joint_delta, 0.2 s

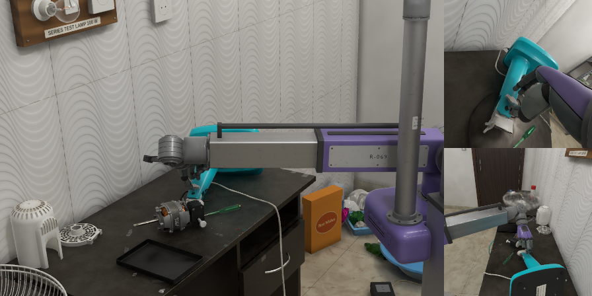R joints -78 92 264 -52 -107 101, 346 660 84, 24 -14 -96, 82 -50 27, 28, tips 15 26 122, 24 69 123, 6 69 123, -9 31 78, -19 32 70. Torso joints 468. Camera -1461 875 898, 92 -16 -37, -19 -98 -5

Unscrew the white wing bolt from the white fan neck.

R504493505507487527493t500504500i500497500m500495500r500500499l500500500
